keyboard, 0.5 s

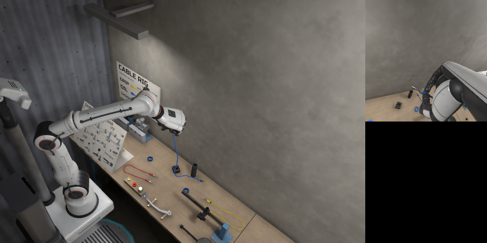R 17 940 963, -4 97 25, 99 0 16, 0, tips 24 53 154, 26 79 156, 9 64 89, -14 61 79, -32 59 72. Base. Camera 1439, 5 68 74, 100 -8 0

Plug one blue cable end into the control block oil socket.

> a15 r12 e3
